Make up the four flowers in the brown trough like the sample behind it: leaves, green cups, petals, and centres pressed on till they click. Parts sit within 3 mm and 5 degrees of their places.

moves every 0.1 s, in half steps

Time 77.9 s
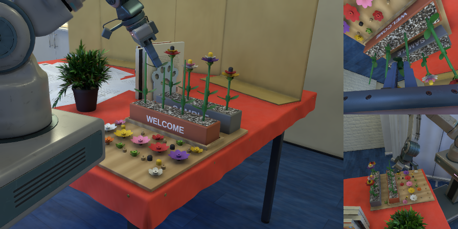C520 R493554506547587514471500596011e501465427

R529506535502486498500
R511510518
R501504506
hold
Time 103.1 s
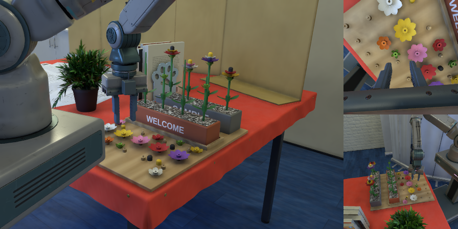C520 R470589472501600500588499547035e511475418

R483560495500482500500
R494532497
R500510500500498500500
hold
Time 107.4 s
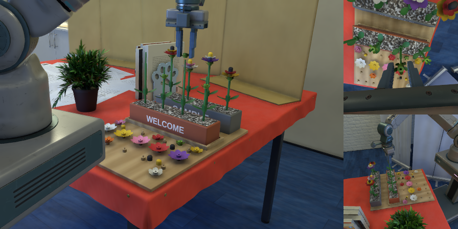C520 R512546499500600499593500463026e505465416

R500510500500502500500
R498512500
R498508500500500500500
hold
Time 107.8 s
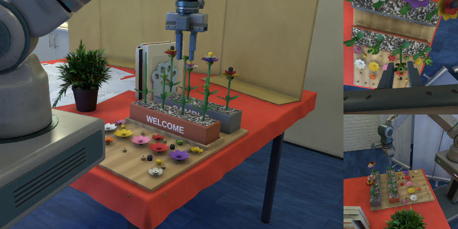C520 R512548499500600499593499462026e505465416

hold
R500532500
R500556500
R500544500
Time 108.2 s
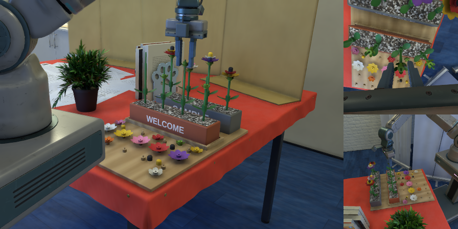C520 R512555499500600499593500463026e507468417

R500514500
hold
hold
R500500500500500500510
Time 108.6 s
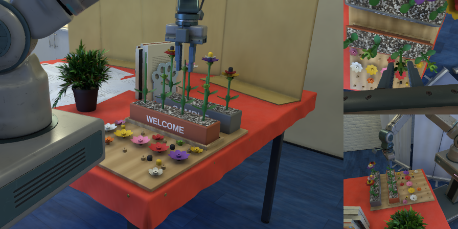C520 R512557499500600499593500463026e507469417

R500500500500500500509
hold
R500500500
hold
hold
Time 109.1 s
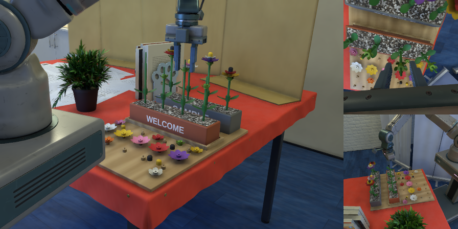C520 R512557499500600499593500463035e507469417

R498478498
R497460491500502500500
R493466469502504500500
R488488446502506498500
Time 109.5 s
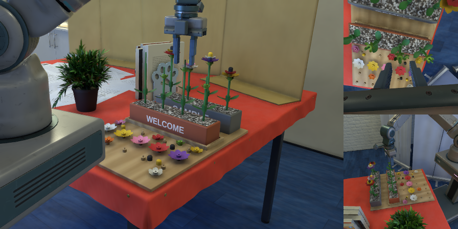C520 R511551495500600500592500461035e506465414

R485520427504510499500
R482548422504512499500
R488576433504514499500
R493594454504514499500
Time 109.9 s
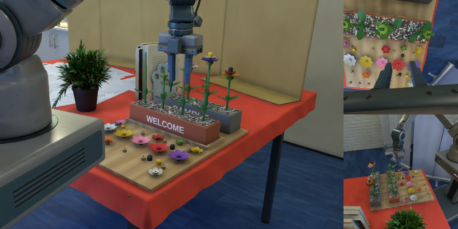C520 R508563480502600504588500452035e505461402

R498604473504514499500
R504608486505514497500
R507608497505514497500
R508604503505512497500
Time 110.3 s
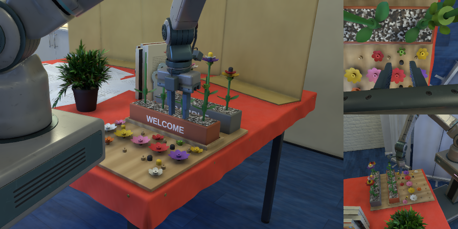C520 R509587478505600506582500443035e510469407

R507584505504508499500
R505560505502506498500e522546515
R504530503
R502510500
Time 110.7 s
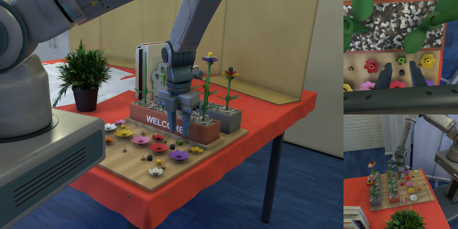C520 R509598479506600508580500440035e514478411

hold
hold
R502518502
R503538505500498500500
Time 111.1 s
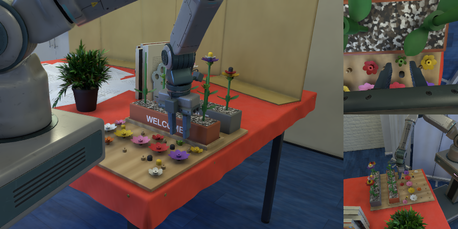C520 R510601479506600508580500441035e515480412

R503542505
R503532505
R502516502
hold
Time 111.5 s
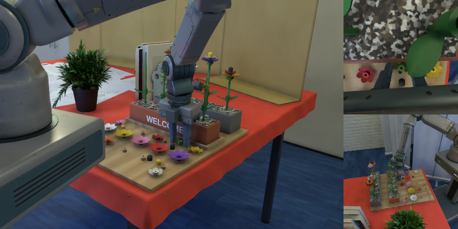C520 R510606480506600508581500441035e516485414

R500500500
R500500500500498500488
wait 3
R500500500500500500497
hold
hold
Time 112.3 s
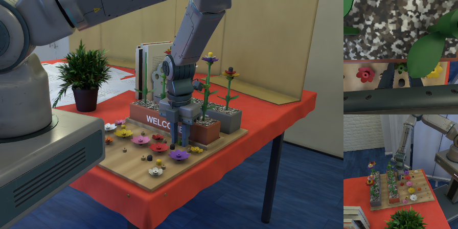C520 R510606480506600508581500442025e517485414

R498476498500502500496
R495450495500506500508
R488420498500512500500
R481398507500518500500
